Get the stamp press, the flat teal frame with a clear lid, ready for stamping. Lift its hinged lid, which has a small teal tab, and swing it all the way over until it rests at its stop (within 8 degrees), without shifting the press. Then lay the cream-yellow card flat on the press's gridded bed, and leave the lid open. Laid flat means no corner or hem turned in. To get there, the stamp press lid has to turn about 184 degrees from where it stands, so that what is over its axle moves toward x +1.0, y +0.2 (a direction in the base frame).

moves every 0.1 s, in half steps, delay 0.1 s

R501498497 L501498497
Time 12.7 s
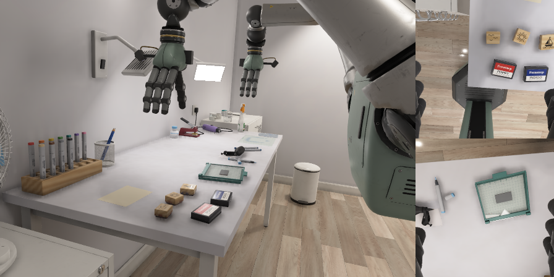C511 R545509547500600500468500405126t500425645i523574647m500574647r477574647e606439501 L477517432501600499533501595126t500576645i523426647m500426647r477426647e523445369

R500502496500496500500t500503500i500496500m500496500r500496500
R502508495503492501500t500507500i500493500m500493500r500493500
R503520492503484503500t500510500i500490500m500490500r500490500e518502506
R502532490503474503500t500511500i500490500m500490500r500490500
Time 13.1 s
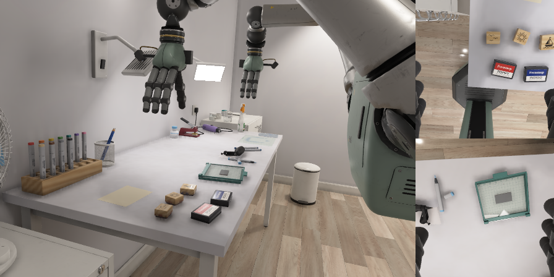C511 R544510547500600501472501404121t500429645i523568647m500568647r477568647e607439501 L477517432501600499533501595126t500576645i523426647m500426647r477426647e523445369

R501542487506466504500t500509499i500490499m500490499r500490499
R500548485507460506500t500507499i500489499m500489499r500489499 L503500497
R502550484506458504500t500506500i500489500m500489500r500489500
R502552484508458503500t500506500i500489500m500489500r500489500
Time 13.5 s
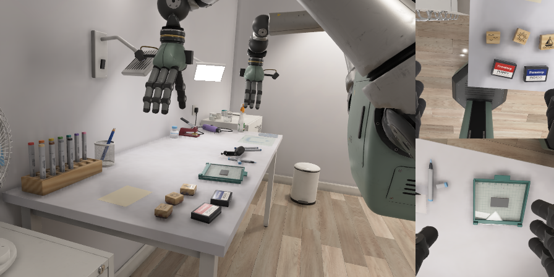C511 R544520544496600504499504400098t500440645i523555646m500555646r477555646e614442505 L478517432501600499533501595126t500576645i523426647m500426647r477426647e523445369

R500552485509458505500t500507500i500489500m500489500r500489500
R500552485507456506500t500508500i500488500m500488500r500488500
R503550486506458504500t500509500i500488500m500488500r500488500
R503550486506458504500t500510500i500488500m500488500r500488500
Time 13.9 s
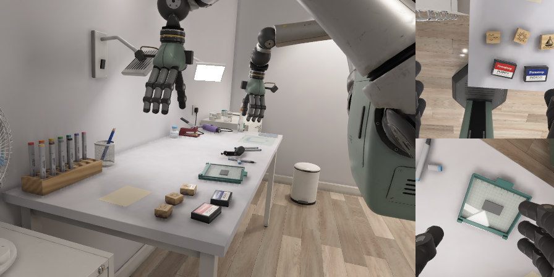C511 R544532542491599508531510405078t500446645i523542646m500542646r477542646e621446509 L478517432501600499533501595126t500576645i523426647m500426647r477426647e523445369

R503552486507458506500t500510500i500495500m500495500r500495500
R503552486507458506500t500510500i500495500m500495500r500495500
R503552486509458505500t500510500
R501550487509458505500t500510500
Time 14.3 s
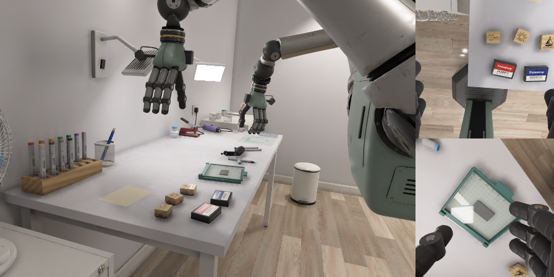C511 R544544539485598509559516421059t500457645i523534647m500534647r477534647e626451513 L478517432501600499533501595126t500576645i523426647m500426647r477426647e523445369

R500550485506458504500t500502500i500498500m500498500r500498500
R502552484506458504500t500509498i500494499m500494499r500494499
R503552486509458505500t500502500i500499500m500499500r500499500
R503552488509458505500t500503499i500499500m500499500r500499500
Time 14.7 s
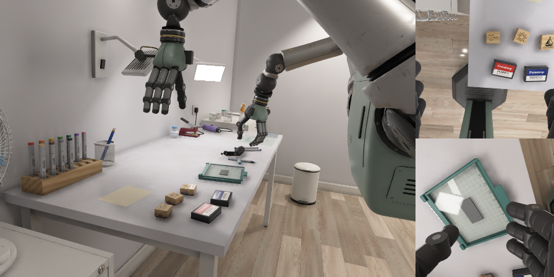C511 R544556537479597508580522444048t500464645i523530646m500530646r477530646e628457516 L478517432501600499533501595126t500576645i523426647m500426647r477426647e523445369

R503556486506458504500t500501500i500503500m500503500r500503500
R501558487506460504500i500502500m500502500r500502500
R501564487506464504500
R503568486506472504500
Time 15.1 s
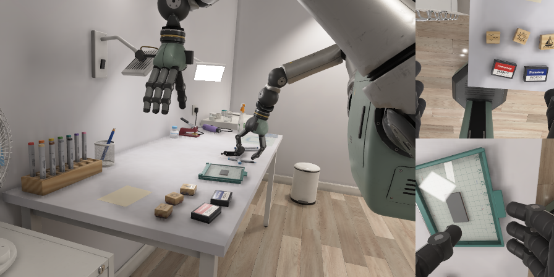C511 R544569534474596506592527473048t500466645i523531646m500531646r477531646e629463520 L478517432501600499533501595126t500576645i523426647m500426647r477426647e523445369

R502558490503484503500
R501540493501494502500
R502520495500498500500
R502506495
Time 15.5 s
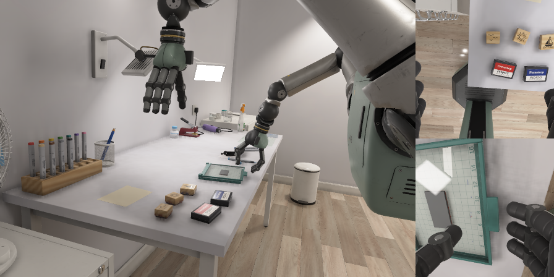C511 R544581533472596504594528483048t500466645i523532646m500532646r477532646e628470524 L478517432501600499533501595126t500576645i523426647m500426647r477426647e523445369

R501498497
hold
hold
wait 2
R503494497
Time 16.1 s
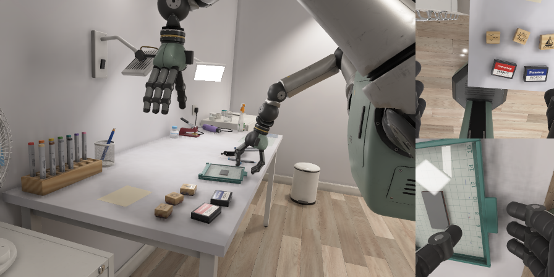C511 R544581533472596504594528484048t500466645i523532646m500532646r477532646e628470525 L478517432501600499533501595126t500576645i523426647m500426647r477426647e523445369

hold
hold
R501498497
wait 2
Re511528511
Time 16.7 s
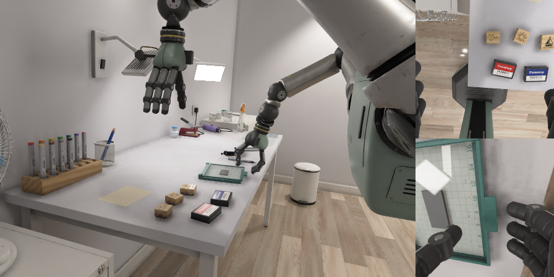C511 R544581532472596504594528483048t500466645i523532646m500532646r477532646e628470525 L478517432501600499533501595126t500576645i523426647m500426647r477426647e523445369

R501498497e523554518
Re526566519
R501498497e523570518
Re518570516
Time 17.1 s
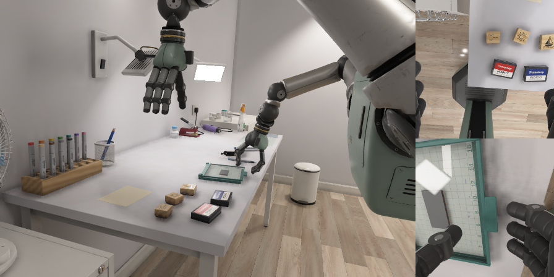C511 R544581533472596504594529483048t500466645i523532646m500532646r477532646e632479527 L478517432501600499533501595126t500576645i523426647m500426647r477426647e523445369

Re514568513
Re511564511
Re508552508
R501498497e501546506
